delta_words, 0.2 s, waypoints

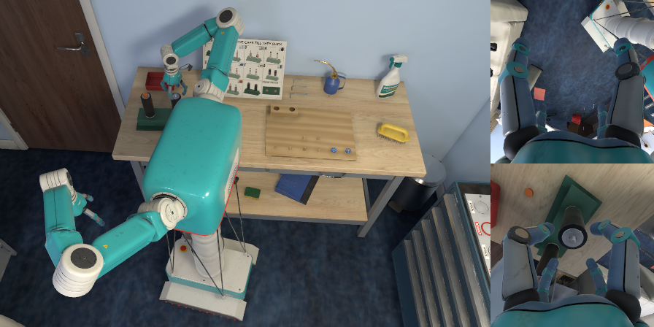R -288 1340 1316, -1 100 0, -23 0 -97, 67, tips 0 -40 123, 40 0 123, 0 40 123, -40 0 123. L -494 1159 571, -1 100 -1, 23 1 97, 126, tips 0 73 123, 73 0 123, 0 -73 123, -73 0 123. Base. Camera 1552, 2 83 56, 100 -3 0

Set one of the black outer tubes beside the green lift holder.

R down 21 tipaway 0 close 7t500502499i496500499m500497500r504500499 L right 0 B500500500
